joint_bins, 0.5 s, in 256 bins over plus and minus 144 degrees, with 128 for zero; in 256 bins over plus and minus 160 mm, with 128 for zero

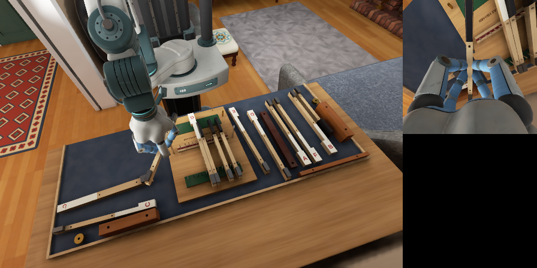R joints 56 -56 1 131 0 48 -13, 429 -138 129, 0 0 -100, 97 23 0, 17, tips 0 -18 155, 17 0 156, 0 18 156, -18 0 156. Torso joints 540. Base. Camera 751 -75 621, -55 11 -83, 29 96 -6

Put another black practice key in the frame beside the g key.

122 120 132 125 128 127 119 3 128 128 128 128 128 128 128 128 128 128 128 128 128 128 128 128
